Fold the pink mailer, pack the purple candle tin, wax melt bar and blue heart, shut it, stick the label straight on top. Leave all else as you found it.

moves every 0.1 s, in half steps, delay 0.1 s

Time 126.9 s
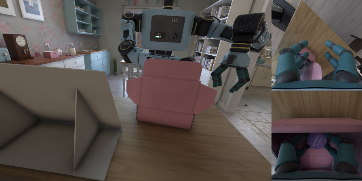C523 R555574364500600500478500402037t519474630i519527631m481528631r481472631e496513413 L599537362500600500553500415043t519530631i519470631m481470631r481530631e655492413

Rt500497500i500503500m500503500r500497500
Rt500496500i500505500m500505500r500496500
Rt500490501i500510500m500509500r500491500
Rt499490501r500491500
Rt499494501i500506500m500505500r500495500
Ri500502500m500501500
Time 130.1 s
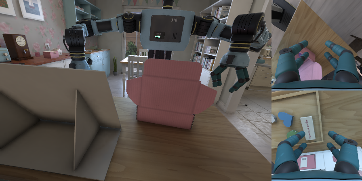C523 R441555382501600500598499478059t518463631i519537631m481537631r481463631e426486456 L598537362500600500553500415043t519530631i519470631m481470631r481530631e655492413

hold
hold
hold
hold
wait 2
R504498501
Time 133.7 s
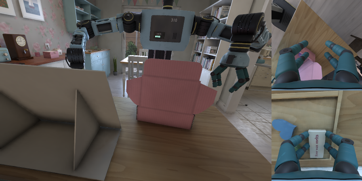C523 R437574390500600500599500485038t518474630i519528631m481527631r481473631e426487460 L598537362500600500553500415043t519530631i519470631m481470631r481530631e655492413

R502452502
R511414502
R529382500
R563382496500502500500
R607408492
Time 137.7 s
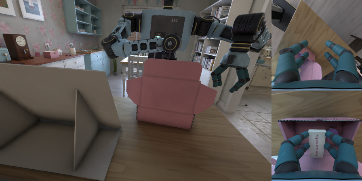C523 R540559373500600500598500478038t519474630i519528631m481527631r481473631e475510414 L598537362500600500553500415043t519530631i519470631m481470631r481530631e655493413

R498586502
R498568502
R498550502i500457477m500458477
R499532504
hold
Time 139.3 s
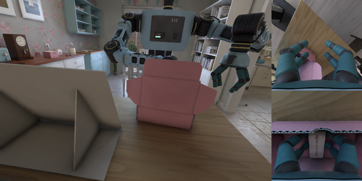C523 R540575373500600500598500478048t519469630i519533631m481532631r481468631e477514417 L598537362500600500553500415043t519530631i519470631m481470631r481530631e655493413

R498494500r500499500e499492494
R498464500
R496428501
R485386505t500498500m500501500r500499500
R464364512
R419380524500498500500r500499500
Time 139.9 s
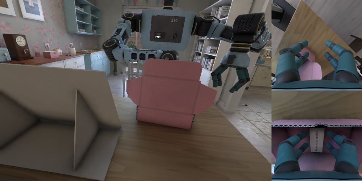C523 R540567373500600500598500478049t519468630i519534631m481533631r481467631e475512415 L598537362500600500553500415043t519530631i519470631m481470631r481530631e655493413

R376412534500496500500
R342448544502494502500
R322470548502494502500
R315484552502494502500
R313492552502494502500
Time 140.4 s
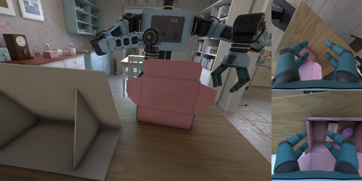C523 R519550379501600499598499480051t519467630i519534631m481534631r481467631e455506422 L598537362500600500553500415043t519530631i519470631m481470631r481530631e655493413

R314498550502494502500
R314502548502494502500
R314508546502494502500
R314510546502494502500
R313512544500494502500
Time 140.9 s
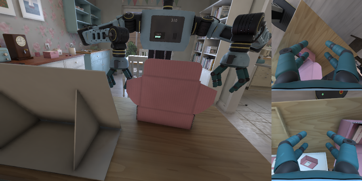C523 R484550387501600500599499484051t519467630i519534631m481534631r481467631e432495445 L598537362500600500553500415043t519530631i519470631m481470631r481530631e655493413

R315512544500494502500
R315514544500494502500
R315514544500494502500
R319514541500494502500
R326512539498494502500
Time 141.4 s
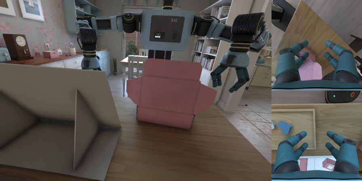C523 R448553395501600500599499488051t519467630i519534631m481534631r481467631e424478465 L598537362500600500553500415043t519530631i519470631m481470631r481530631e655493413

R350510536
R379506529498496502500
R423504522
hold
R485500505
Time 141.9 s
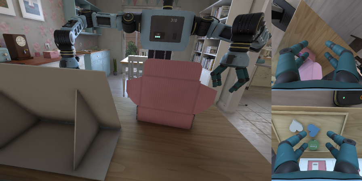C523 R420556401501600500600499491051t519467630i519534631m481534631r481467631e424470472 L598537362500600500553500415043t519530631i519470631m481470631r481530631e655493413

R497498503500500502500
hold
hold
R498524500500498500500
R496550499500496500500t500507499i500488498m500488498r500512498
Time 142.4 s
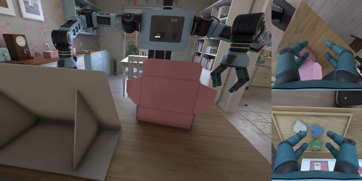C523 R418556401500600500600500492051t519467630i519534631m481534631r481467631e424470472 L598537362500600500553500415043t519530631i519470631m481470631r481530631e655493413

R494576499500494500500t500503500i500497500m500496500r500503500
R494586499500494502500t500511499i500483497m500483497r500517497
R496580501t500499501i500502501m500502501r500497501
R498566502i500504501r500496501
R502542502
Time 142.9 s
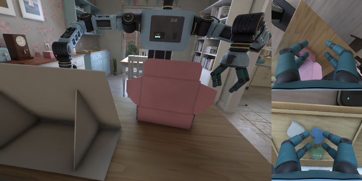C523 R417570401500600501600500495035t519473630i519524630m481524630r481476630e424477468 L598537362500600500553500415043t519530631i519470631m481470631r481530631e655493413

R502522502
Rm500502500
hold
hold
hold
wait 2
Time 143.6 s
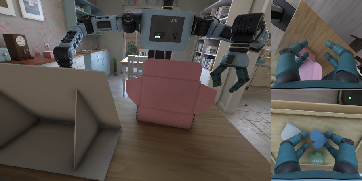C523 R417574401500600500600500495043t519470631i519530631m481530631r481470631e424480467 L598537362500600500553500415043t519530631i519470631m481470631r481530631e655493413

R504496501
hold
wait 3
Rt500512500i500488500m500488500r500511500
Rr500512500
Rt500512500i500488500m500488500r500512500
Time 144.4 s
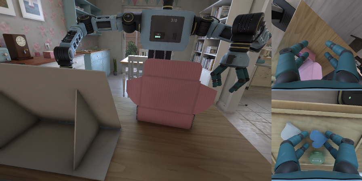C523 R417574401500600500600500495033t519476631i519525631m481525631r481475631e424479467 L598537362500600500553500415043t519530631i519470631m481470631r481530631e655493413

Rt500504498i500493497m500492497r500506498
Rt500515493i500478490m500475489r500521491
Rt499525487i500464479m500461478r500534480
Rt499528486i500462477m500459475r500538477
Rt499526487i500464479m500459475
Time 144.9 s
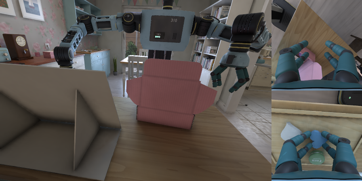C523 R417574401500600500600500495022t519480630i519518630m481522631r481481630e424479467 L598537362500600500553500415043t519530631i519470631m481470631r481530631e655493413

Ri500466480r500536478
hold
Rt500525488
hold
hold
hold
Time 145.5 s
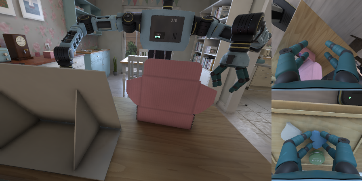C523 R417574401500600500600500495020t520481629i519517629m481522631r481481630e424479467 L598537362500600500553500415043t519530631i519470631m481470631r481530631e655493413

R502480502
R502448502
R514410499500494500500t498522491i500470484m500462478r500534481
R536380496500488500500t498516494i500478490m500469485r500526487
R575382487500474498500t499519493i500474487m500465482r500530484
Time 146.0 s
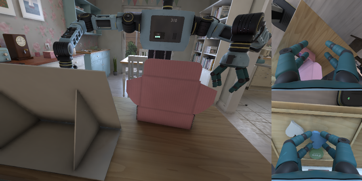C523 R418566401500600500600500496019t519481629i519516629m481523631r481481630e424476468 L598537362500600500553500415043t519530631i519470631m481470631r481530631e655493413

R620412477500460498500t499522490i500471484m500461478r500533481
R655446471500448500500t500524489i500468482m500458475r500536478
R677472466502442500500
R684482463500438500500e506568435
R686486462500438498500t499524489m500458474e514580419
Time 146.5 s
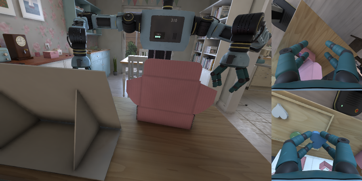C523 R442552396499600500597500524019t520481629i519516629m481523631r481481630e424474468 L598537362500600500553500415043t519530631i519470631m481470631r481530631e655493413

R686486462500436498500e525582402
R687486464500436498500
R686488460500436500500
R685492456500434500500
R683494448500432500500
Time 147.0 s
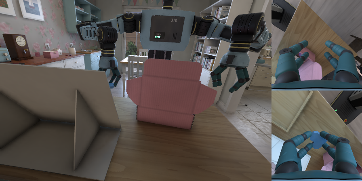C523 R481550387500600501576500565019t520481629i519516629m481523631r481482630e431493445 L598537362500600500553500415043t519530631i519470631m481470631r481530631e655493413

R681498441500430498500
R676500434498428498500
R669504429498428498500
R651504431498434498500
R626504441498444498500
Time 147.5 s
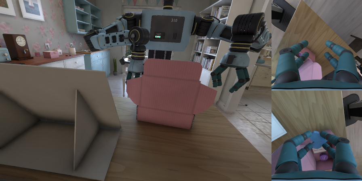C523 R514551375499600501539499592019t520481629i519516629m481523631r481482630e454503421 L598537362500600500553500415043t519530631i519470631m481470631r481530631e655493413

R591504457498460498500
R552502476498476498500
hold
Ri501469483m501458473r501536478
hold
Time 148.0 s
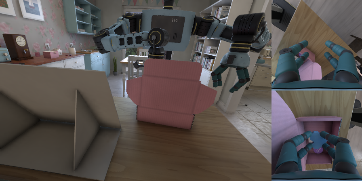C523 R525551369499600501522499597019t520481629i519516629m481523631r481482630e464503414 L599537362500600500553500415043t519530631i519470631m481470631r481530631e655493413

hold
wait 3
R497500503
hold
hold
hold
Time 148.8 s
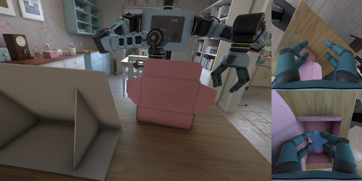C523 R525551369500600500522500598019t520481629i519516629m481523631r481482630e464503415 L598537362500600500553500415043t519530631i519470631m481470631r481530631e655493413

hold
R498524502
R498550502
R498582502t498524490i501469483m501457472r501536478
R498598502
R500598502i501470483m501457472r501536478
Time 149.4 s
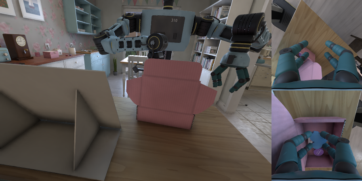C523 R525557369500600500522500597020t519480629i519516629m481523631r481482630e464505415 L598537362500600500553500415043t519530631i519470631m481470631r481530631e655493413

R498588502i501470484m501457472r501536478
R498568502i501470484m501457472r501536478
R498550502i501470484m501457472r501536478
R498530502i501470484m501457472r501536478
Ri501470484m501457472r501536478
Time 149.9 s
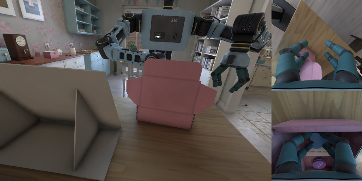C523 R525573369500600501522499597020t519480630i519516629m481523631r481482630e466510418 L598537362500600500553500415043t519530631i519470631m481470631r481530631e655493413

R500506502i501470484m501457472r501536478
Ri501470484m501457472r501536478
Ri501470484m501457472r501536478
Ri501470484m501457472r501536478
Rt499519493i501477489m501465481r501528485
Rt500507498i500492497m500487496r500510496
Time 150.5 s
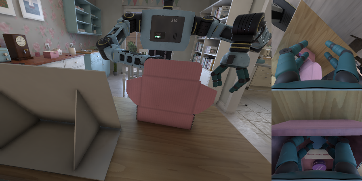C523 R525575369500600500522500597020t519480630i519516630m481523631r481482630e467511418 L598537362500600500553500415043t519530631i519470631m481470631r481530631e655493413

Rt500499500i500501500m500501500r500499500
Rt500497500i500503500m500503500r500497500
Rt500495500i500505500m500504500r500495500
Rt500492500i500512500m500506499r500491500
Rt500493501i500513501m500505500r500492501
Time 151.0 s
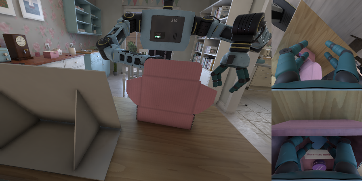C523 R525575369500600500522500597029t519475630i519520630m481528631r481477630e467511418 L598537362500600500553500415043t519530631i519470631m481470631r481530631e655493413

Rt500496501i500508501m500502500
R498492502t499499501 L498498502500502500500
R498464502m500499500 L490490500500514500500
R498426502 L482482500500530500500
R493380506 L469470499500550500500
